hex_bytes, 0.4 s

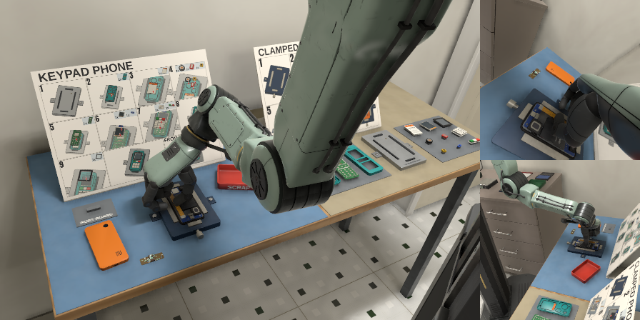R -116 660 686, 1 100 0, -89 1 -46, 3, tips 22 40 129, 24 73 130, 8 53 88, -13 49 79. Camera 682, 4 60 80, 100 -7 0

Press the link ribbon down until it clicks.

8047F7866800800800F9180180F802800800800800803808800800800
